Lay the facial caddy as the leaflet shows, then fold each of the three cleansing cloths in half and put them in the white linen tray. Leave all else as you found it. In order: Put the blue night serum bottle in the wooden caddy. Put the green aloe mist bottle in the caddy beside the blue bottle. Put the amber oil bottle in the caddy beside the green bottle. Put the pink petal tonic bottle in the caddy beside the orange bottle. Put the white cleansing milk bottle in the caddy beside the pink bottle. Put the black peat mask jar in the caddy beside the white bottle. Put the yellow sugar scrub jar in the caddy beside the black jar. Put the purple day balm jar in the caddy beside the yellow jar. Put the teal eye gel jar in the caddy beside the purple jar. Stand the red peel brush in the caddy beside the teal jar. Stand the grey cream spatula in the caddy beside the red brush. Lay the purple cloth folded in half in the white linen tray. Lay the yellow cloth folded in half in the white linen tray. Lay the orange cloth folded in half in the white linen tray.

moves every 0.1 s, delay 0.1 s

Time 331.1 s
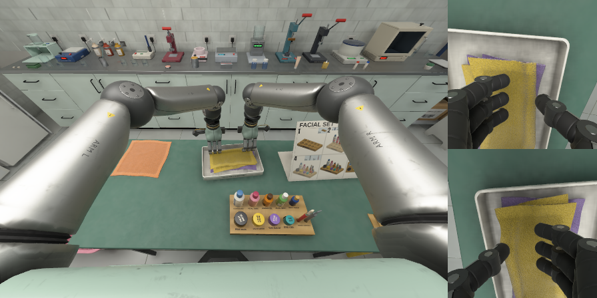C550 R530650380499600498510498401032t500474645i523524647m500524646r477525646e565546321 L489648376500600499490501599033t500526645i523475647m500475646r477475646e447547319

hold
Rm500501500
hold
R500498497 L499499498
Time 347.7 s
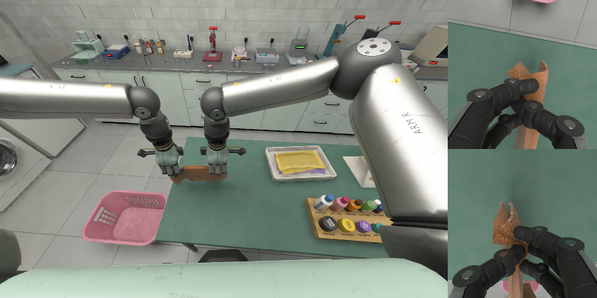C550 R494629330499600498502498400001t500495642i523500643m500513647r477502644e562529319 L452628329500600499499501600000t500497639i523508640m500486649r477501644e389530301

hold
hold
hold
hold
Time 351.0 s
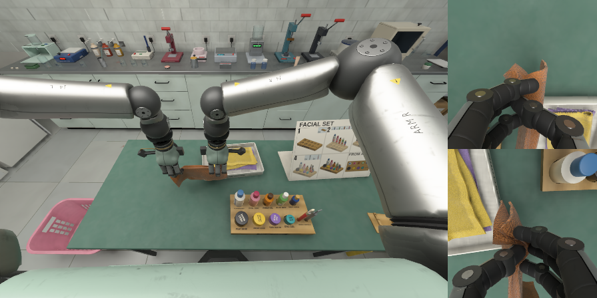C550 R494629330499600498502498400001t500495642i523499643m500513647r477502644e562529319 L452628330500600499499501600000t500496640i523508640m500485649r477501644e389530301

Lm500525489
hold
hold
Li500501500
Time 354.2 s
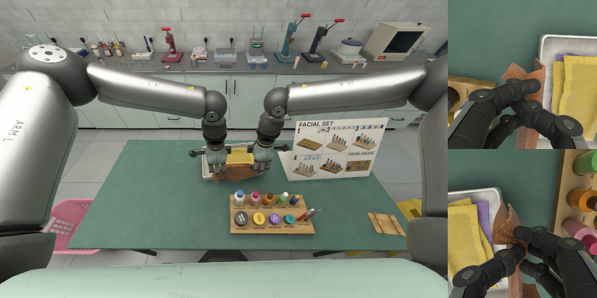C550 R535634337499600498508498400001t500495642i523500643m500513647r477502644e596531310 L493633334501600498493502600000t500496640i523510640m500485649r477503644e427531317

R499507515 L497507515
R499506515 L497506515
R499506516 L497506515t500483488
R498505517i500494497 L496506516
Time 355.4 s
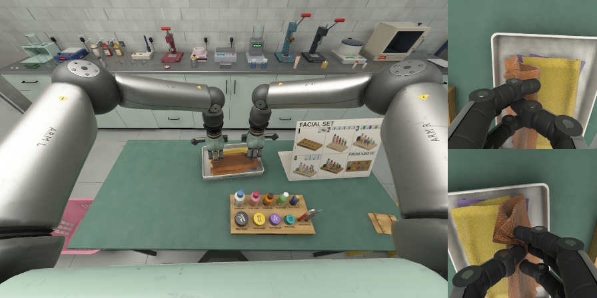C550 R532642359500600498508498400001t500495642i523499643m500513647r477502644e583537316 L491641356501600498493502600000t500496640i523510640m500485649r477505642e434537318

R498507515 L498508515
R498508514 L497509515m500526489
R499509513 L497509513r500506497
R499510513 L498510513
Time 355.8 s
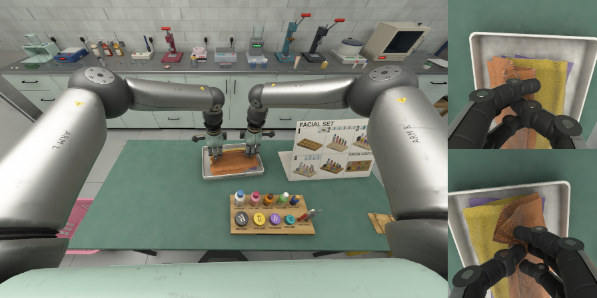C550 R532646366500600497508498400001t500495642i523499643m500513647r477502644e576541319 L490645363501600498493502600000t500495640i523510640m500485649r477506642e439541319

R498511513 L498511513t500484488i500501500
R497511512t500519488i500494497m500478491 L498511512t500485489
R498511512t500515491i500496498r500497499 L498512512m500525489
R498511511i500497499m500479491 L499512511t500513506i500486507m500511497r500485507
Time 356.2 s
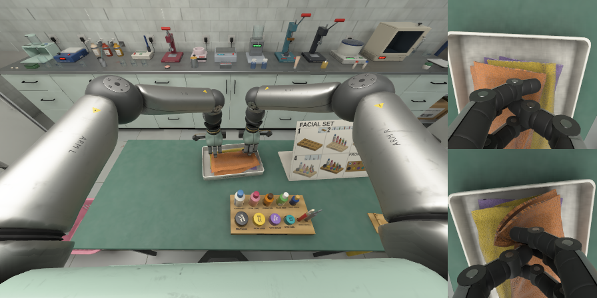C550 R531651372500600498508498400000t500502638i523495641m500513647r477495640e572544320 L489650369501600498493502600000t500493639i523510640m500485649r477511639e442545319

R498511510m500478491r500498500 L499511510
R498509509t500515490 L499509508r500487506
R498508507501500500500i500498499m500477490r500498500 L498507507t500479485i500511493m500525488r500510494
R499506505t500516489m500476490 L499506504t500503501i500498501m500507498r500498501
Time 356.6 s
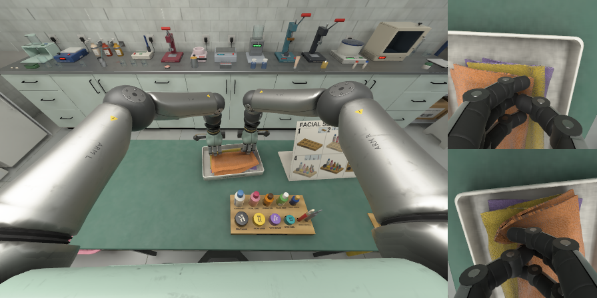C550 R531656377500600498508498400000t500503639i523493640m500514648r477493640e566549321 L489655374501600498493502600000t500503644i523498646m500489649r477498646e447550319

R499505503i500498499 L498505503t500504501m500505498r500496502
Ri500498499 L499502501t500484491i500504499m500518492r500505499
Lt500472481i500514493m500524488r500515493
Ri500498500r500499500
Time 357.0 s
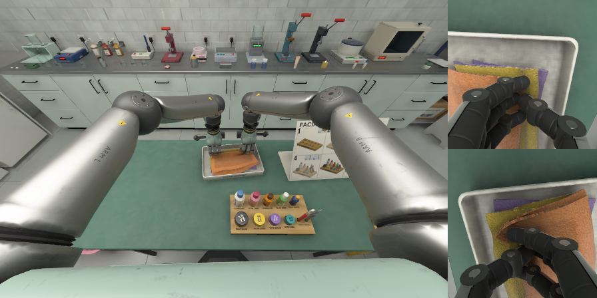C550 R530658379500600498508498400000t500503639i523492640m500514648r477491640e563551321 L489657376501600499493501600000t500502644i523500646m500490649r477500645e450552319

Lt500477483r500508495
Rt500516489 Lt500481486i500502499r500502499
Ri500498499m500475489r500499499
L498499498t500481486
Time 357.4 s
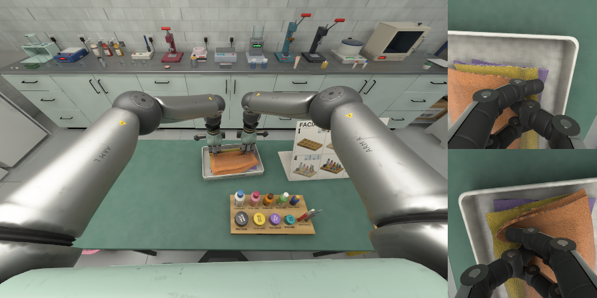C550 R530658379500600498508498400000t500503639i523491640m500514648r477490640e563551321 L489657376501600499493501600000t500494640i523513639m500486650r477514638e450552319

R499499499t500517488 Lr500501500
Rm500474489
Lm500529487
R500499498
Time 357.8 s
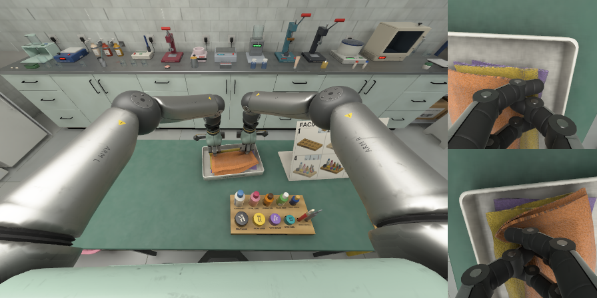C550 R530658379500600498508498400000t500504639i523490640m500514649r477490639e563551321 L489657376501600499493501600000t500494641i523513639m500485650r477514639e450552319

Rr500499500
Rt500514490i500499500m500475489
Rt500515489i500498499m500473488r500498500
Rt500517489i500497500m500471488r500497500 L499500498
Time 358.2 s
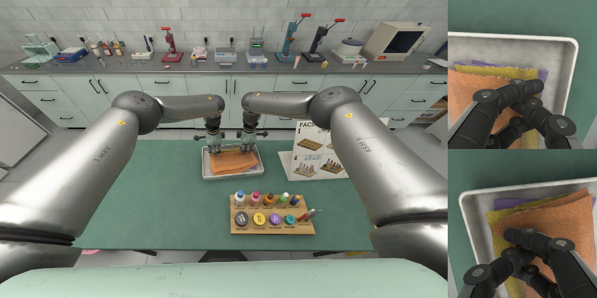C550 R530658379500600498508498400000t500505639i523489639m500514650r477489639e563551321 L489657376501600499493501600000t500493641i523513639m500485650r477514639e450552319

hold
Rt500518488i500498500m500470487
Rt500518487i500498499m500469486r500498499
hold
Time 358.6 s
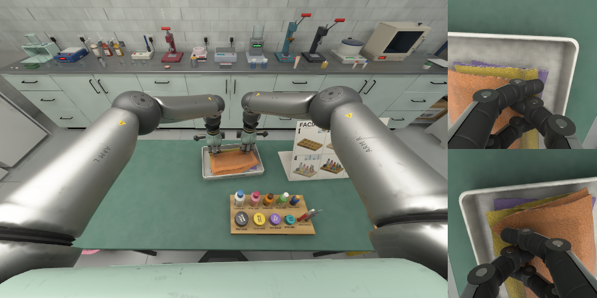C550 R530658379500600498508498400000t500506641i523486639m500515650r477486639e563551321 L489657376501600499493501600000t500494641i523513639m500485650r477514639e450552319

Rr500499500
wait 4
Rm500468486
hold
hold
hold
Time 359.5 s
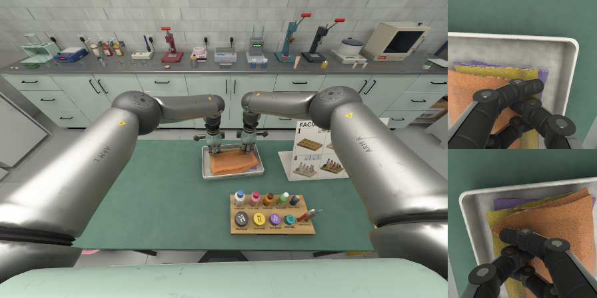C550 R530658379500600498508498400000t500506641i523486639m500515651r477485639e563551321 L489657376501600499493501600000t500493641i523513639m500484650r477514639e450552319

hold
Rt500518486
hold
hold
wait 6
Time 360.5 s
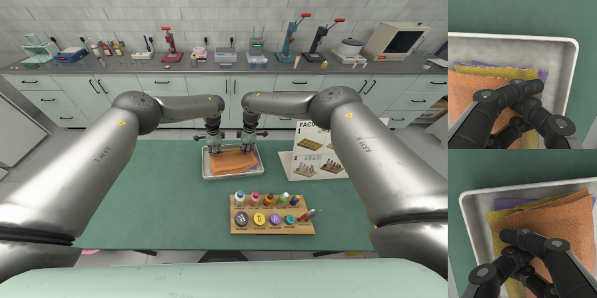C550 R530658379500600498508498400000t500506641i523486639m500516651r477485639e563551321 L489657376501600499493501600000t500493641i523513639m500484650r477514639e450552319

hold
hold
hold
hold
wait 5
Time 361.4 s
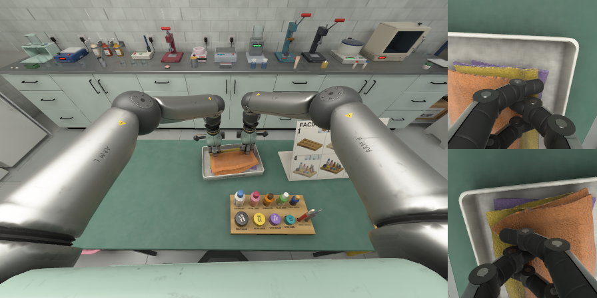C550 R530658379500600498508498400000t500508640i523486639m500516651r477485639e563551321 L489657376501600499493501600000t500493641i523513639m500484650r477514639e450552319

hold
hold
hold
Lt500482486
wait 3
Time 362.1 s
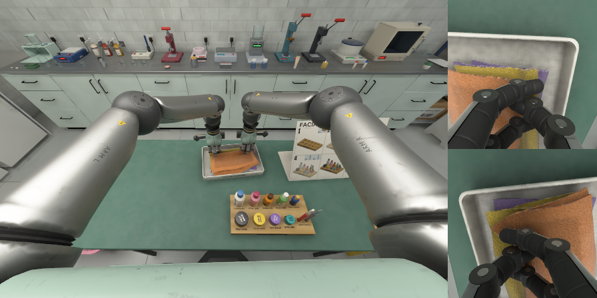C550 R530658379500600498508498400000t500507641i523486639m500516651r477485639e563551321 L489657376501600499493501600000t500493641i523513639m500484651r477514639e450552319

hold
hold
hold
hold
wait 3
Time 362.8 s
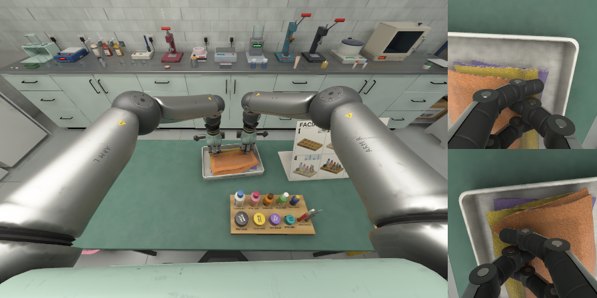C550 R530658379500600498508498400000t500507640i523486639m500516651r477485639e563551321 L489657376501600499493501600000t500493641i523513639m500484651r477514639e450552319

Li500501500
hold
hold
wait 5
Rt500517487
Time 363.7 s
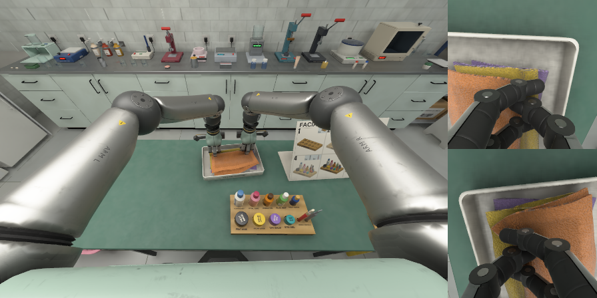C550 R530658379500600498508498400000t500507640i523486639m500516651r477485639e563551321 L489657376501600499493501600000t500492641i523514639m500484651r477514639e450552319

hold
hold
hold
hold
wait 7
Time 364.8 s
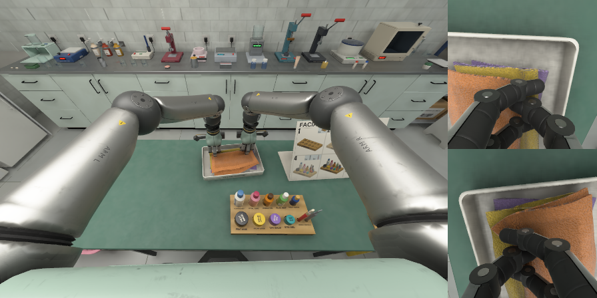C550 R530658379500600498508498400000t500507640i523486639m500516652r477485639e563551321 L489657376501600499493501600000t500492641i523514639m500484651r477514639e450552319

hold
hold
hold
hold
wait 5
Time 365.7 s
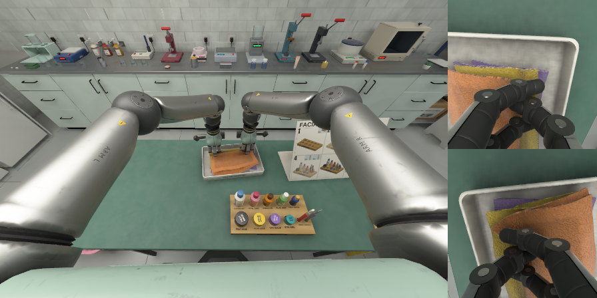C550 R530658379500600498508498400000t500508640i523486639m500517652r477485639e563551321 L489657376501600499493501600000t500492641i523514639m500484651r477514639e450552319

hold
hold
hold
hold
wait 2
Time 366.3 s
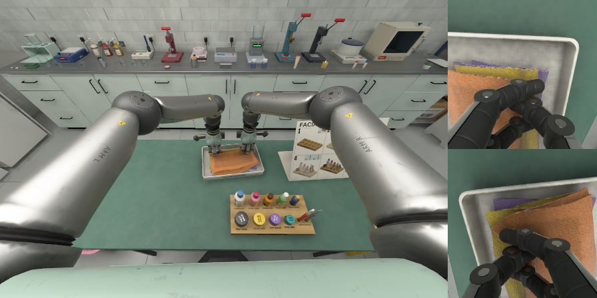C550 R530658379500600498508498400000t500508640i523486639m500517652r477485639e563551321 L489657376501600499493501600000t500493641i523514639m500484651r477514639e450552319

hold
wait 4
Rt500513489i500502501m500472488r500502500 Lt500485488i500498501m500526489r500498501
Rt500503496i500510504m500478490r500510504 Lt500496495i500490504m500520492r500490504
Rt500488503i500519507m500490494r500519506 L499498498t500515503i500481506m500509495r500481506
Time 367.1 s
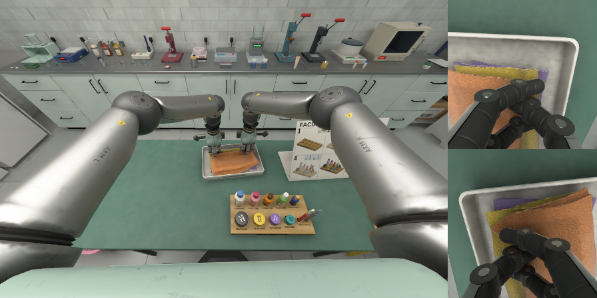C550 R530658379500600498508498400000t500508640i523487639m500517652r477486639e563551321 L489657376501600499493501600000t500492641i523513639m500483651r477513639e450552319

Rt500480506i500523507m500495495r500519506 Lt500519504i500477506m500504496r500481505
Rt500481506r500518505 Lt500518504m500503496r500483504
Rt500459508i500498500m500489496r500499501 Lm500501498
Rt500464503i500483495m500479494r500485496 Lt500505500r500494502
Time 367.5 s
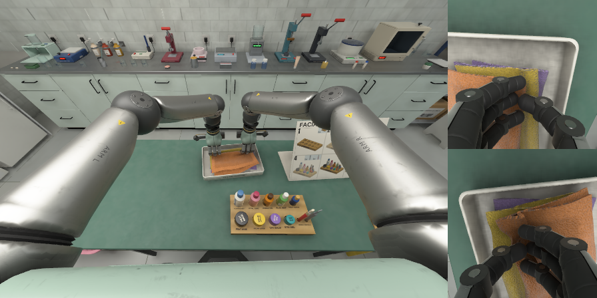C550 R530658379500600498508498400001t500493645i523507646m500511647r477505645e563551321 L489657376501600499493501600001t500507645i523492646m500488647r477495645e449552319

Rt500501493i500480494m500478494r500480494 Lt500501499
Rt500513491i500489497m500488497r500489497
Rt500518497i500517504m500516504r500517504
Rt500509500i500522505m500518504r500518504 Lt500503500i500498501m500498501r500497500
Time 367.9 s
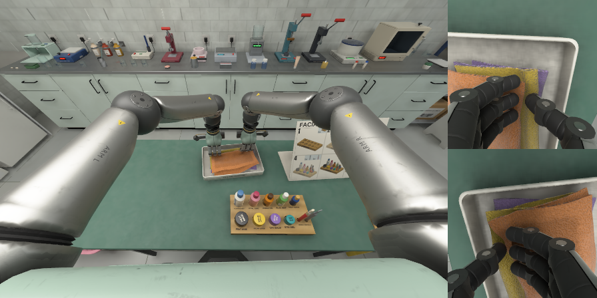C550 R530658379500600498508498400000t500476645i523491641m500491642r477490642e563551321 L489657376501600499493501600007t500513645i523488646m500488646r477489647e449552319

R500498499t500505501i500521504m500514502r500518503 L500499499i500497501m500497501
Ri500511501m500511501r500511501 Li500498500m500498500
R500498500t500497500i500508501m500510501r500511501 L499498499t500505500i500496500m500495500r500495500
Rt500499500i500503500m500506501r500505501 L499498499t500502500i500499500m500498500r500498500
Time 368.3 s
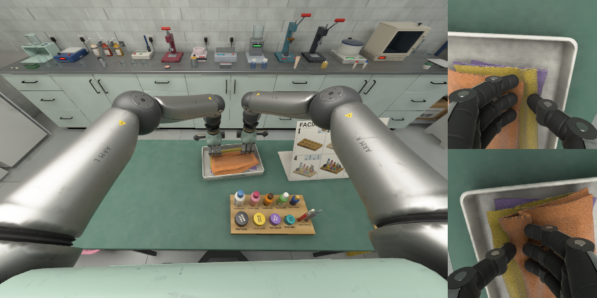C550 R530658379500600498508498400009t500484645i523513646m500511646r477511646e563551321 L489657376501600499493501600011t500515645i523486647m500486647r477486647e450552319

R499498499t500496500i500505501m500506501r500506501 L499498500t500504500i500496500m500496500r500496500
R499497499t500498500i500502500m500503500r500503500 L499497500t500501500i500498500m500499500r500499500
R500496500t500495500i500505500m500506500r500506500 L499496499t500505500i500495500m500496500r500495500
R500495499t500498500i500502500m500502500r500502500 L499495499t500502500i500498500m500499500r500498500
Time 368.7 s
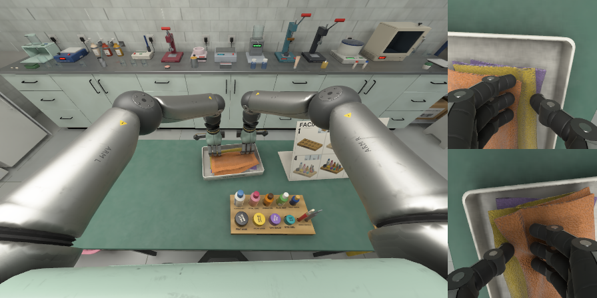C550 R530657380500600498508498400018t500481645i523517647m500517647r477517647e563551321 L489657377501600499493501600018t500518645i523483647m500483647r477483647e450552319

R500494498t500496500i500504500m500504500r500504500 L499494499t500505500i500496500m500496500r500496500
R500493498t500498500i500502500m500502500r500502500 L499492498t500501500i500499500m500499500r500499500
R500491498t500495500i500505500m500505500r500505500 L499490497t500504500i500496500m500495500r500496500
R500488497t500498500i500502500m500502500r500502500 L499489496t500501500i500499500m500498500r500499500
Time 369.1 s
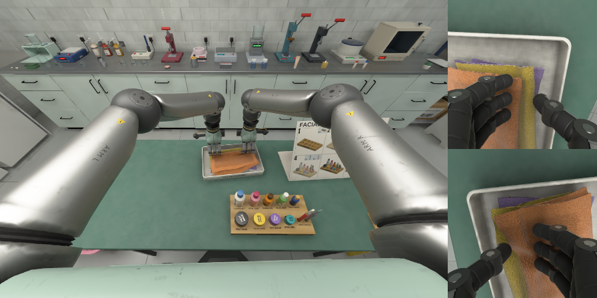C550 R530655380500600498508499400026t500478645i523521647m500521647r477521647e563550321 L489654377501600499493501600024t500522646i523480647m500480647r477480647e450551319

R500486496t500495500i500504500m500504500r500504500 L500487495t500505500i500496500m500495500r500496500
R501485494t500498500i500502500m500501500r500501500 L500485495t500501500i500499500m500499500r500499500
R501485493t500495500i500505500m500505500r500504500e502489499 L500485494t500504500i500496500m500496500r500496500
R501485492t500498500i500502500m500502500r500502500 L500485492t500501500i500499500m500499500r500499500
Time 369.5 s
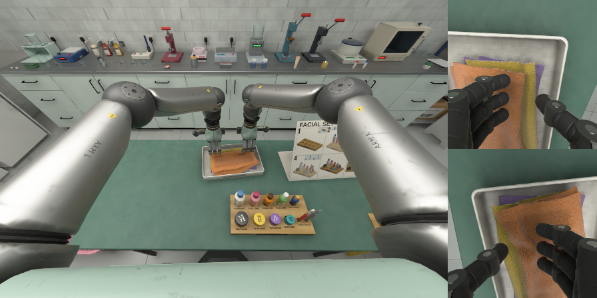C550 R530650379500600499508499400033t500474645i523525647m500525647r477525647e566546321 L489649376501600499493501600031t500525646i523477647m500476647r477477647e447547319

R501485491t500495500i500504500m500505500r500505500 L499485491t500504500i500496500m500496500r500496500
R501488493t500493500i500506500m500507500r500507500 L499488492t500507500i500493500m500494500r500493500
R500493495t500490500i500510500m500510500r500510500 L500494495t500510500i500490500m500490500r500490500
Rt500491500i500509500m500508500r500509500 Lt500511500i500489500m500489500r500489500
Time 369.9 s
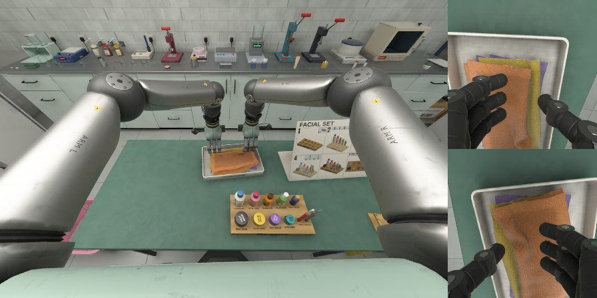C550 R531644376500600499508499400045t500468645i523530647m500531647r477531647e569540320 L489643373501600499493501600041t500530646i523471647m500471647r477471647e444542319

Lt500508499
Rm500503500
hold
R499497497t500497500i500502500m500503500r500502500 L499496497t500502500r500498500
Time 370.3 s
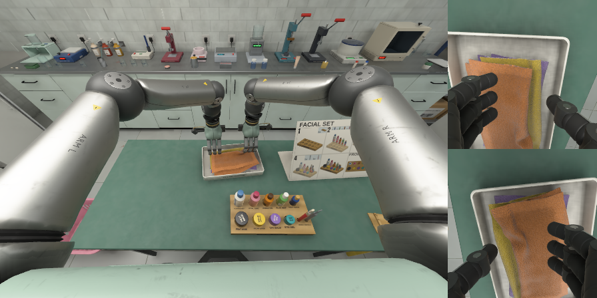C550 R531644376500600498508498400059t500461645i523538647m500537647r477538647e569540320 L489643373501600499493501600059t500539645i523463647m500462647r477463647e444542319

R500493496t500494500i500506500m500506500r500505500 L499492495t500505500i500495500m500496500r500495500
R500489494t500491500i500509500m500509500r500508500 L500487493t500508500i500492500m500492500r500492500
R500486492t500489500i500511500m500510500r500511500 L500483491t500511500i500489500m500489500r500490500
R500483491t500488500i500511500m500511500r500512500 L500480489t500512500i500489500m500488500r500489500
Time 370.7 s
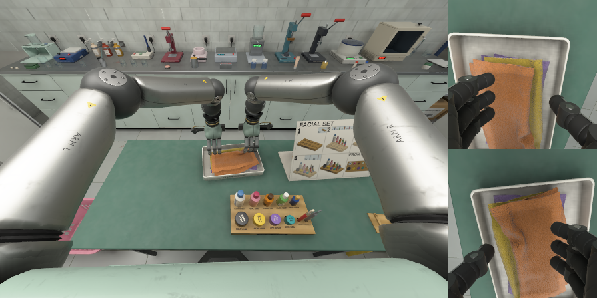C550 R530641375500600499508499400068t500456645i523542647m500543647r477542647e571539319 L489640371501600499493501600066t500542645i523459647m500459647r477458647e442540319

R501480490t500488500i500511500m500511500r500512500 L499477488t500513500i500488500m500488500r500488500
R501477489t500488500i500511500m500512500r500512500 L499474487t500513500i500488500m500489500r500488500
R500475488t500486499i500512499m500512499r500511499 L499473486t500513499i500488499m500489499r500488499
R501476487t500488499i500512499m500512499r500511499 L498473484t500512499i500489499m500489499r500489499
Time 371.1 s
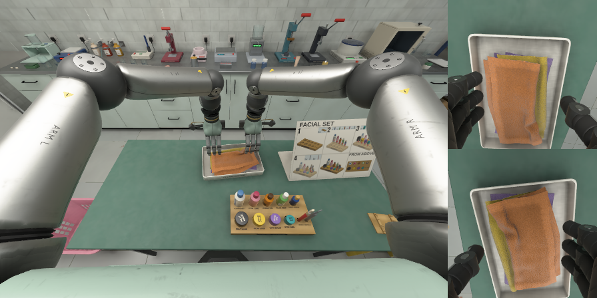C550 R531633371500600499508499400095t500443646i523556647m500556647r477557647e575533318 L489631367501600499493501600094t500556645i523444647m500444647r477444647e437533318

R501476486t500490500i500512500m500511500r500511500 L495474482t500511500i500489500m500488500r500489500
R503477484t500491500i500511500m500507501r500511500 L492477481t500511501m500489500r500489500e487483494
R504477483i500506500m500506500 L489479480t500507501i500492500m500492500e485478491
R506478482t500494500 L487482478t500506500e481480490
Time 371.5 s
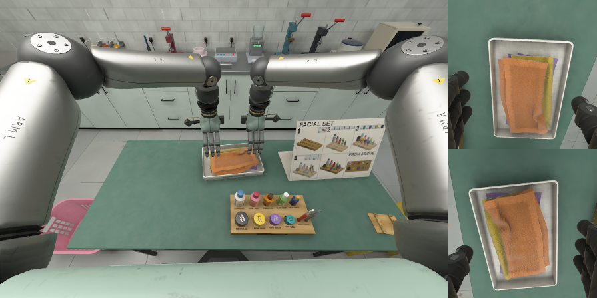C550 R531623366500600499508499400122t500430645i523572647m500570647r477571647e580527315 L487620360501600499493501600123t500570645i523430647m500430647r477430647e431525315

R507481481e511485491 L484486477m500499500r500499500
R508482480m500501500e511481489 L482489477
R509484479e511483489 L480493477
R510486478e515488489 L479494477
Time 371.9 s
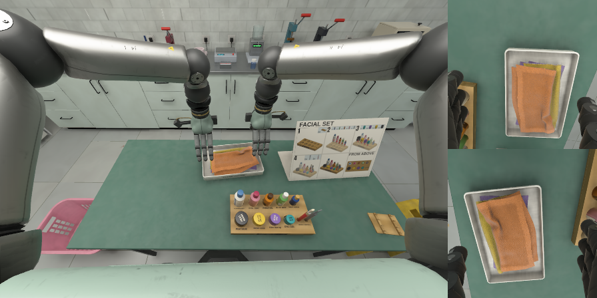C550 R534615358500600499508499400126t500424645i523574647m500574646r477574647e586520310 L480614351501600499493501600126t500575645i523425647m500426647r477426646e420518311

R512487477e517493489 L479494477
R513488477e517495489 L480494477
R512489478e515492488 L480495477
R512489478e513487485 L480495477e480489485
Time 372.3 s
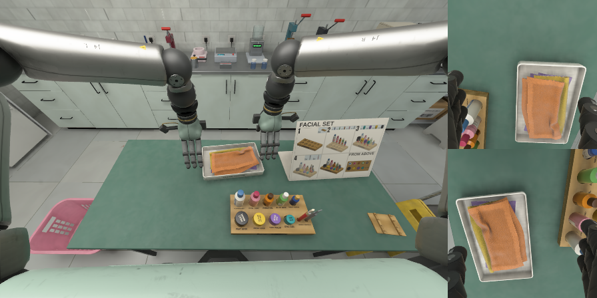C550 R539609349500600499508499400126t500424645i523574647m500574647r477574647e595515305 L471611342501600499493501600126t500576645i523425647m500426647r477426646e409516306

R512489477e513487484 L479494477e482486483
R512489477e514491486 L480494477e480492485
R513489477 L480495477e479498486
R513490479 L480496478e478499485
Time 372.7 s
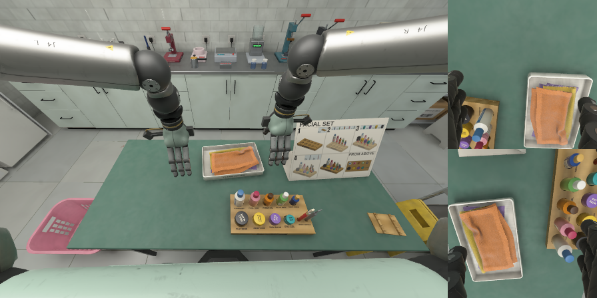C550 R545605340500600499508499400126t500424645i523574647m500574647r477574647e602510297 L462609332501600499493501600126t500576645i523425647m500426647r477426646e399512300

R511491481 L482495480
R509491483 L484495481
R508492485 L486496484
R506494487 L488497487
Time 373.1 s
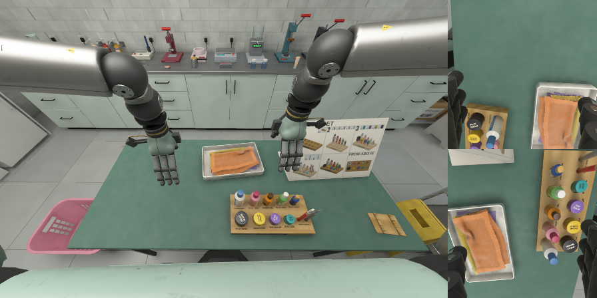C550 R550601331500600499508499400126t500424645i523574647m500574647r477574647e609509291 L454607324501600499493501600126t500576645i523425647m500426647r477426646e390512293

R505495490 L491498489
R504496493 L494498493
hold
hold
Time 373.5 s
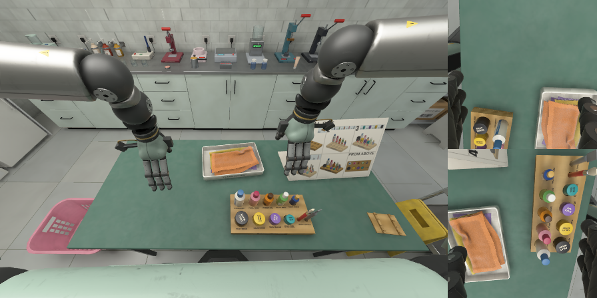C550 R552599327500600498508498400126t500424645i523574647m500574647r477574647e612509288 L450606320501600499493501600126t500576645i523425647m500426647r477426646e386512289

L500499499
hold
hold
hold
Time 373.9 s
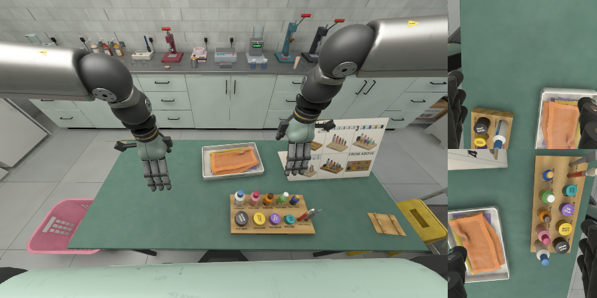C550 R552599327500600498508498400126t500424645i523574647m500574647r477574647e612509288 L450606320501600499493501600126t500576645i523425647m500426647r477426646e385512289

hold
hold
hold
hold
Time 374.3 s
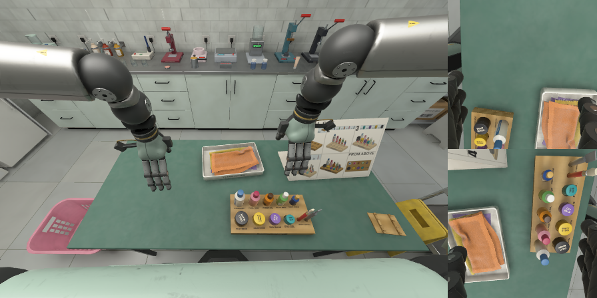C550 R552599327500600498508498400126t500424645i523574647m500574647r477574647e612509288 L450606320501600499493501600126t500576645i523425647m500426647r477426646e385512289

hold
hold
hold
hold
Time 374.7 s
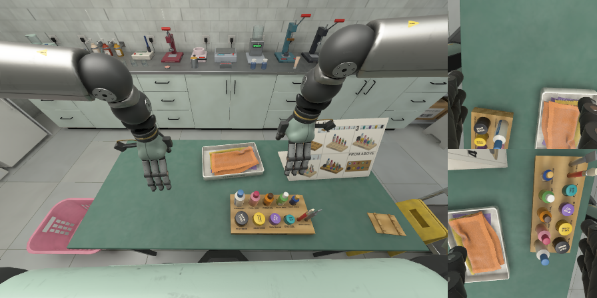C550 R552599327500600498508498400126t500424645i523574647m500574647r477574647e612509288 L450606320501600499493501600126t500576645i523425647m500426647r477426646e385512289

done
